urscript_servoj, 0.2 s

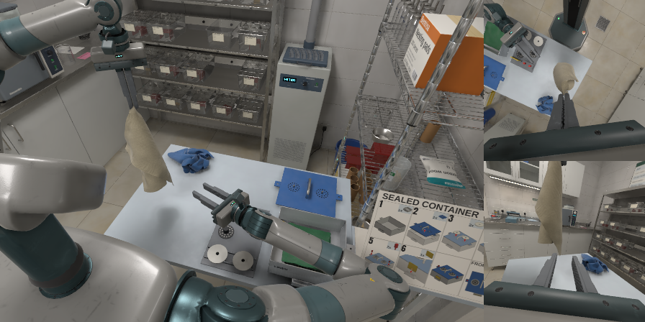R joints 50 50 -76 131 15 -17 -136, 517 6 197, 41 90 -16, 91 -42 0, 38. L joints 127 38 -95 94 121 -105 95, 553 212 483, 0 0 -100, -58 81 0, 2. Torso joints 763. Base. Camera -52 -285 912, 71 19 -68, 27 -96 2
servoj([0.8651, 0.8733, -1.3243, 2.2875, 0.2702, -0.2938, -2.3658]) # right
rq_move(180) # right
servoj([2.2115, 0.6554, -1.6608, 1.6413, 2.1076, -1.8282, 1.6532]) # left
rq_move(250) # left
set_torso([0.763])
set_base([0.000, 0.000, 0.0000])

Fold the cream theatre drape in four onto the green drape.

servoj([0.6484, 0.7668, -1.1488, 2.3192, 0.0848, -0.4101, -2.3429]) # right
servoj([2.2481, 0.6427, -1.6753, 1.6119, 2.1263, -1.8411, 1.6449]) # left
rq_move(249) # left
set_base([0.000, 0.000, -0.0001])
